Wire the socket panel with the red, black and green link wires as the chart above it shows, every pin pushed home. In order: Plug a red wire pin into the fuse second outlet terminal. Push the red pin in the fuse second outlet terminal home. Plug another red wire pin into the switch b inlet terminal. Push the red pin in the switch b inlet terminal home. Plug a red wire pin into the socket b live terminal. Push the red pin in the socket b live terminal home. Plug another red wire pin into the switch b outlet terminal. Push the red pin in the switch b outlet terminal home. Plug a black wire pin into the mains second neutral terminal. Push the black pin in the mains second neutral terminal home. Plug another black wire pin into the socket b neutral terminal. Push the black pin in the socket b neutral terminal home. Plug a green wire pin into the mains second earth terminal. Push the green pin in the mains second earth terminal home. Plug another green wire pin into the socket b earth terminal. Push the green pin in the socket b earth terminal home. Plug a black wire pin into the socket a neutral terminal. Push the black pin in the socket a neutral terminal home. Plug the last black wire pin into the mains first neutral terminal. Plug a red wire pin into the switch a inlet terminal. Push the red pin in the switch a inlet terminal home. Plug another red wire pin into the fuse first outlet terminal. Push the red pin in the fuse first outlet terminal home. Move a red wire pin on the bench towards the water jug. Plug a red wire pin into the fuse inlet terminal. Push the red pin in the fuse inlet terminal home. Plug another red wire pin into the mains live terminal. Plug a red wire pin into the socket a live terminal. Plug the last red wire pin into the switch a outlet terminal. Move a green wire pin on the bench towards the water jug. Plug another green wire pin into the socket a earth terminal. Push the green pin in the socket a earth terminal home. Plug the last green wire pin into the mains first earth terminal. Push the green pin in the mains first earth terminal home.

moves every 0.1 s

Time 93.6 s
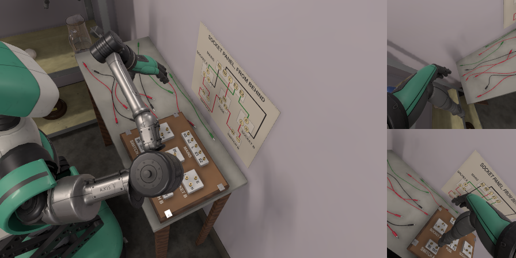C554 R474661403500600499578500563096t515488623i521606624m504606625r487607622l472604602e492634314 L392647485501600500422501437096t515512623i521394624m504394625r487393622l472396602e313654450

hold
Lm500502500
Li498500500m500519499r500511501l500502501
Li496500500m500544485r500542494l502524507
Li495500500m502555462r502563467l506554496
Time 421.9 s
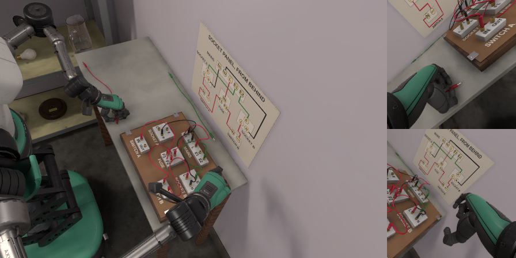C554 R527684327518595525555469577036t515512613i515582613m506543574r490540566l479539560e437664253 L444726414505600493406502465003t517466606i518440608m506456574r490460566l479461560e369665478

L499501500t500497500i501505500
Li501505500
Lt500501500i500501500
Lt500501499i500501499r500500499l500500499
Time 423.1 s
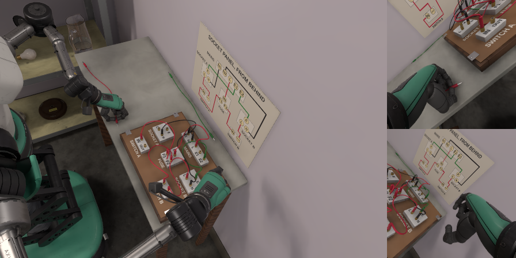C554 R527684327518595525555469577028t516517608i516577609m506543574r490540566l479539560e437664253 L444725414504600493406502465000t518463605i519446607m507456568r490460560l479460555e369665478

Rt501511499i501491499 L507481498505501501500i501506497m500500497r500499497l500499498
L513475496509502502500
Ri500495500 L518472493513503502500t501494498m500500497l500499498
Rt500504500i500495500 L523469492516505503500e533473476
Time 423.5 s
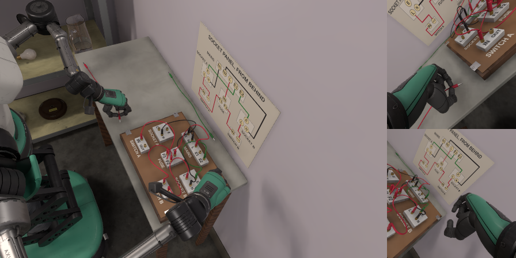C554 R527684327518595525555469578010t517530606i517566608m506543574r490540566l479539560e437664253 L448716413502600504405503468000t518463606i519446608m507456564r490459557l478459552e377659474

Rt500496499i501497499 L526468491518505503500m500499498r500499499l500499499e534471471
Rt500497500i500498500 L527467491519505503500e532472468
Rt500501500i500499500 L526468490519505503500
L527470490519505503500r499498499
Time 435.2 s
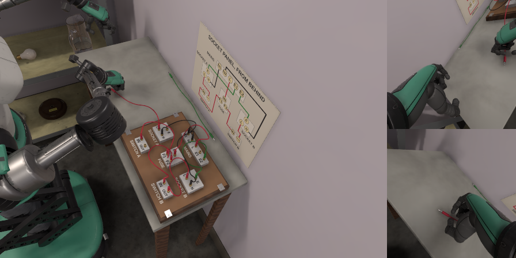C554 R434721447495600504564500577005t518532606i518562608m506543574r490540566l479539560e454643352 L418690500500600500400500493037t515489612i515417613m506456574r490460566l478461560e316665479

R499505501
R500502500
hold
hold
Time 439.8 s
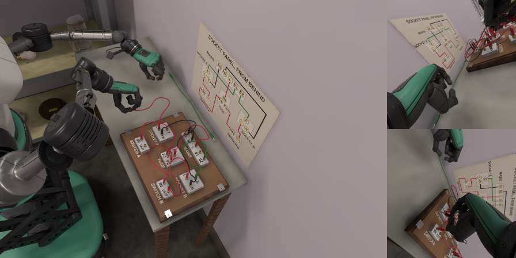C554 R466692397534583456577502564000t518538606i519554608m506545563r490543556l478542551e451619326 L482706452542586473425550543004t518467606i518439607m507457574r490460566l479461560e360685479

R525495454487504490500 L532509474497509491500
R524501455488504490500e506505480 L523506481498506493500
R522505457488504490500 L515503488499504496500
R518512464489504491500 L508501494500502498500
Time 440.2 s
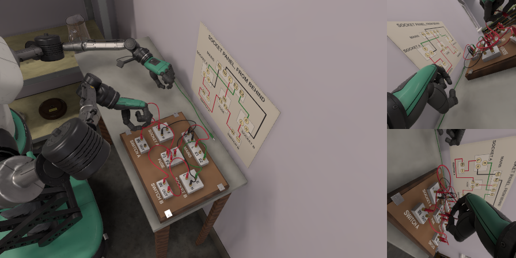C554 R475692380542571443580501560000t518538606i519554608m506545563r490543556l478542551e453620318 L491708445546582467433557547005t518467606i518438608m506457574r490460566l479461560e372692472

R514518473491503492500
R509521484494502495500
R505519492496501497500
R502514497498501498500
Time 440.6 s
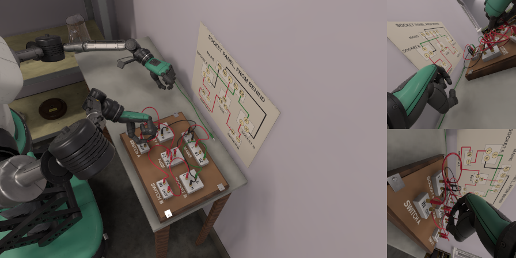C554 R480701372545561435582500557000t518538606i519554608m506545563r490543556l478542551e455622319 L492709445547582467433557548005t518467606i518438608m506457574r490460566l479461560e372692472

R500508499
hold
R499501500
hold
hold
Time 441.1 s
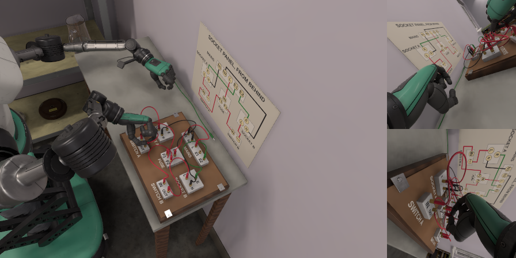C554 R480702372545561435582499557000t518538606i519554608m506545563r490543556l478542551e455623321 L492709445547582467433557548005t518467606i518438608m506457574r490460566l479461560e372692472

hold
R500501500e499498501
R499502500e499498502
R498504500e500500503
R498506500
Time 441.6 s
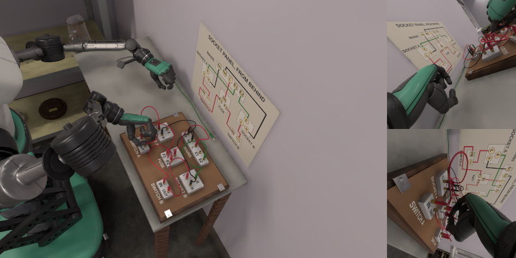C554 R480703372545561435582499557000t518538606i519554608m506545563r490543556l478542551e455623322 L492709445547582467433557548005t518467606i518438608m506457574r490460566l479461560e372692472

R499506501
R499504501
R498503502501500500500
R497502502502500500500
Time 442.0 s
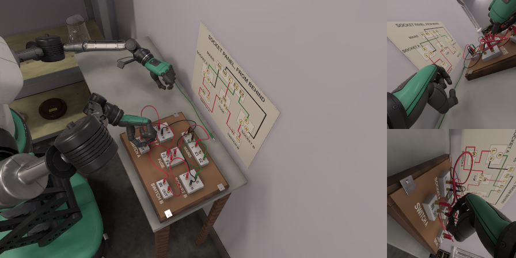C554 R479705372546561435582499557000t517538606i519554608m506545563r490543556l478542551e456624323 L492709445547582467433557548005t518467606i518438608m506457574r490460566l479461560e372692472

R497501503505500500500
R496500503509499501500
R495499504513499501500
R495499504515499500500
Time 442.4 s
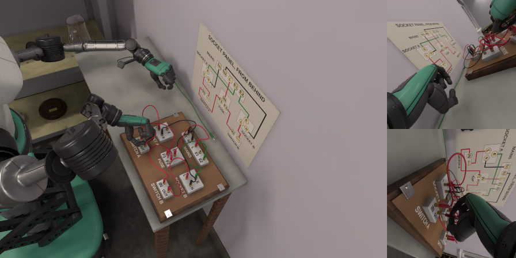C554 R478705373545567441582494557000t516538606i519554608m506545563r490543556l478542551e456625319 L492709445547582467433557548005t518467606i518438608m506457574r490460566l479461560e372692472

R495499504512499500500t502506497i501493496
R496499503509499500500
hold
hold
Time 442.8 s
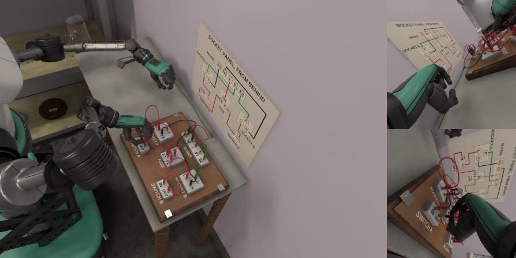C554 R476705375546575453581486556000t517537606i519555608m506545563r490543556l478542551e457625315 L492709445547582467433557548005t518467606i518438608m506457574r490460566l479461560e372692472

hold
R500501501t502510495i502490494
R500502500t502512493i502488492
R499504500i503488492e499499504
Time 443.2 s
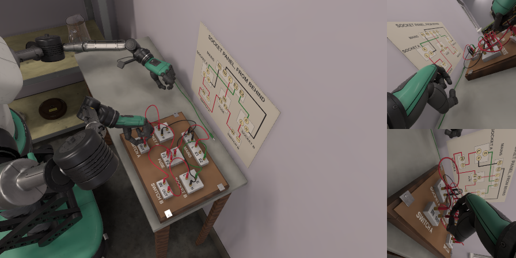C554 R476705375546575453581485556000t516537606i519555609m506545563r490543556l478542551e457625315 L492709445547582467433557548005t518467606i518438608m506457574r490460566l479461560e372692472

R499506500
R499508500
R499509499
R499510499
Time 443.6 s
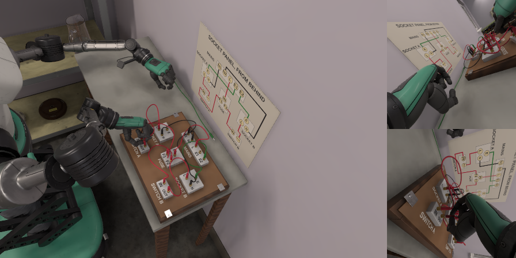C554 R476707375546576453581485556000t516538606i519555609m506545563r490543556l478542551e457626317 L492708445547582467433557548005t518467606i518438608m506457574r490460566l479461560e372692472

R500510498
hold
hold
R500508498
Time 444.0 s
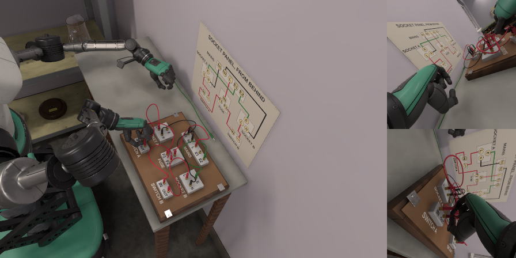C554 R476709375546576454581485556000t515538605i518555609m506545563r490543556l478542551e458626317 L492709445547582467433557548005t518467606i518438608m506457574r490460566l479461560e372692472

R500509498
R500509498
hold
hold
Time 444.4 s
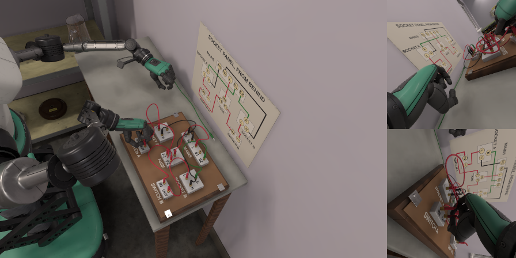C554 R476709375546576454581485556000t515538605i518556609m506545563r490543556l478542551e458627318 L492709445547582467433557548005t518467606i518438608m506457574r490460566l479461560e372692472

hold
R500508498
R500510499
hold
hold
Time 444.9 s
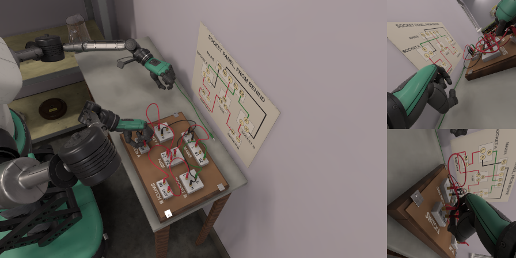C554 R476710375546576454581485556000t514538605i518556609m506545563r490543556l478542551e458627318 L492709445547582467433557548005t518467606i518438608m506457574r490460566l479461560e372692472

hold
Rt504508497i502490494m500500501r500500501 L500500502500498501500t500506500i499495500
Rt502495505i500503501m500499505r500498503l501499503 L499501504500496502500t499511501i498489500
R500504499t500480508i497520505m500499509r500499505l501497505 L498501507500492505500t498516502i498485500
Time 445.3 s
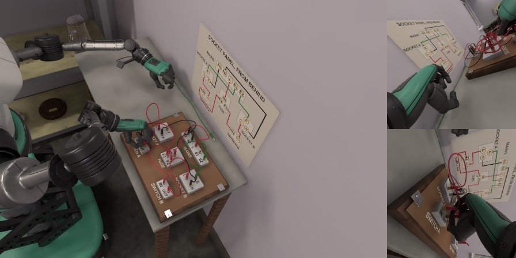C554 R476711375546576454581485556000t515538606i519556608m506544564r490542557l478541552e458627318 L491709445547582468431557546012t518473607i518433608m506457574r490460566l479461560e371692472

R500501499t499474507i497523506m500499509r500498505l500498504 L498502511500489507500t497514506i497483508
R500497499t497479503i497523503m500500508r500499504 L497501513500486509500t497514512i498483516e491480511
R500496499t499489500i499511500m500501507r500499504l500500502 L496502514501484510500t499517515i499486515
R500495500r499500504 L496501515501483510500t501514511
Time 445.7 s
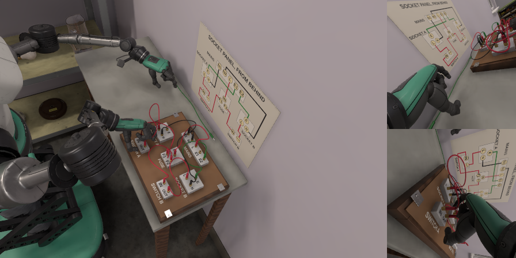C554 R476710376546576453581486557034t514513613i515581614m507543574r490541563l478539556e458627318 L490710451542588477418547531043t514492619i514411623m506457574r490460566l479461560e368684476

R500494501m499501504r499500505 L496502515501484510500t502507505i501495503
R499493501t501500500r500500503l500500502 L496502515501484510500
R499493502m499501501r500499500 L496502514500483510500t501501500i500498500
R498492502r500500499 L496502514500483510500t499502500
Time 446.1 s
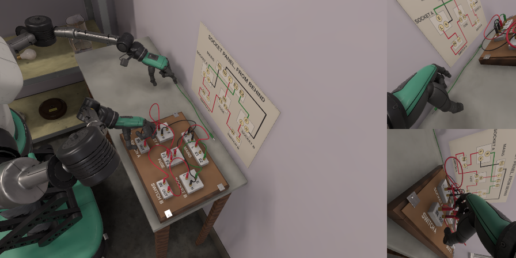C554 R476707376546575453581486556036t515512612i515582613m505544577r490540567l478539559e458626318 L488711458532594487406533508053t516500624i515406625m506457574r490460566l479461560e366677478

R498492502m500500499l501500501 L496501515501483510500
R498492502m501499498e496494500 L496501516501484510500
R498491502 L496502515501484510500
R498489502 L496502515501483510500e508489498
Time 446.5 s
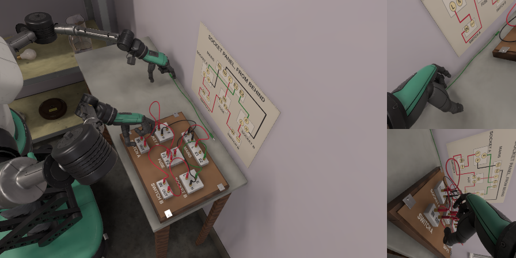C554 R475704377546576453581486556036t515512612i515582613m506543575r490540567l479539559e456624317 L485712465520598493403519485055t515501625i515406625m506457574r490460566l479461560e368674478

R498488502m500500499 L497501515501483510500
R498486502 L497501515501483510500
R499484501 L496502514501484510500
R501479499502499500500 L496502513501485509500
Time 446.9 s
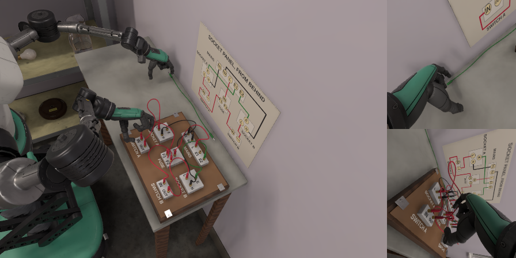C554 R474697378546576453581486556036t515512612i515582613m506543574r490540567l479539559e455622315 L483713471507600497408506462055t515501625i515406625m506457574r490460566l479461560e372670477

R503476496504498501500e499500474 L497501512501487508500
R509476489507495501500e504514456 L498501508501491506500
R517479483510493501500e505526439 L499500505500494504500
R525485475512491502500e500540426
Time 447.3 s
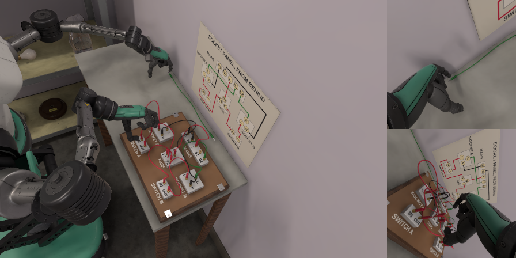C554 R479688373547581466577480561036t515512612i515582613m506543574r490540567l479539559e456627298 L482713474500600497413499451055t515501625i515406625m506457574r490460566l479461560e376669475

R530490471514489502500e491553419 L500499501
R532494467516488502500e477558421
R533496466516489502500e467560428
R534496466516489502500e462560442
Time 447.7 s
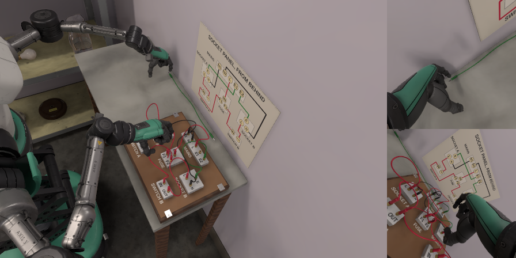C554 R493686362547588493567469567036t515512612i515582613m506543574r490540567l479539559e449649266 L482713474500600497413499451055t515501625i515406625m506457574r490460566l479461560e376669475

R535497465516489502500
R535498465516489502500
R534497466516488502500
R534497466515488502500
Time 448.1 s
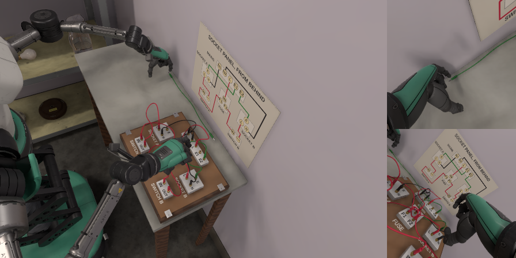C554 R506686351543589517559458569036t515512612i515582613m506543574r490540567l479539559e433668251 L482713475500600497413499451055t515501625i515406625m506457574r490460566l479461560e376669475

R534497467515489502500
R532498470515490502500
R528498473513491501500e499507501
R520498480509493501500
